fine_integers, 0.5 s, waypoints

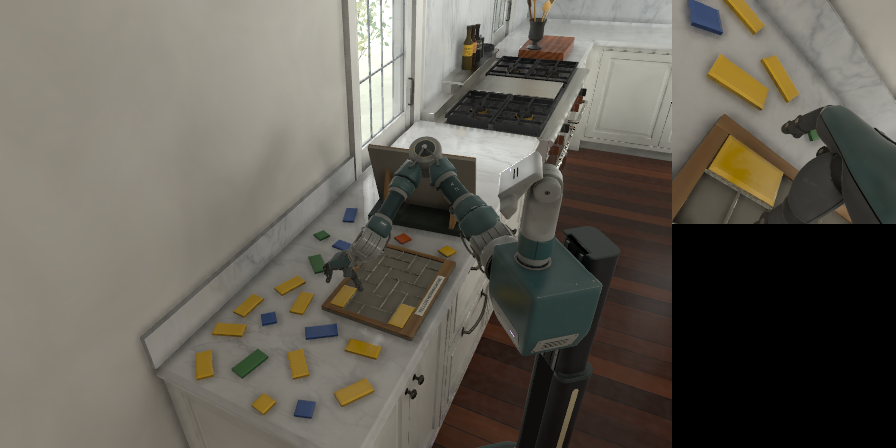R 435 -383 68, -10 -12 -99, 75 -66 0, 96, tips 15 -12 123, 23 102 126, 6 106 126, -10 40 66, -22 40 59. Base. Camera 626 833 1110, -12 -82 -55, -98 19 -6
43513,-38250,6787,27956,12672,-2192,9600,1494,-1237,12276,2335,10164,12560,617,10624,12560,-1001,4001,6600,-2171,3950,5919,0,0,0

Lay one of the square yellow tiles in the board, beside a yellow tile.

38648,-57480,6731,30756,5628,-1330,9600,1501,-1221,12282,2375,10574,12365,609,10617,12567,-1003,4005,6580,-2138,3941,5845,-8,-4,-2
